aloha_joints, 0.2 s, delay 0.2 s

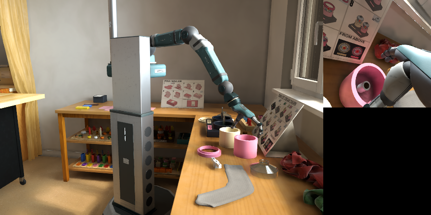R joints 96 75 72 -4 2, 10 -677 870, 2 0 -100, -13 -99 0, 96, tips 15 -28 114, 21 121 115, 4 121 115. Torso joints 815. Base. Camera -1209 -1070 1224, 78 59 -19, 60 -80 -1
[1.668, 1.302, 1.253, -0.062, 0.035, 1.00, 0.015, -0.028, 0.114, 0.021, 0.121, 0.115, 0.004, 0.121, 0.115, 0.815, 0.000, 0.000, 0.000]

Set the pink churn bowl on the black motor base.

[1.683, 1.325, 1.195, -0.025, 0.002, 1.00, 0.016, -0.028, 0.114, 0.021, 0.121, 0.114, 0.004, 0.122, 0.115, 0.815, 0.000, 0.000, -0.001]
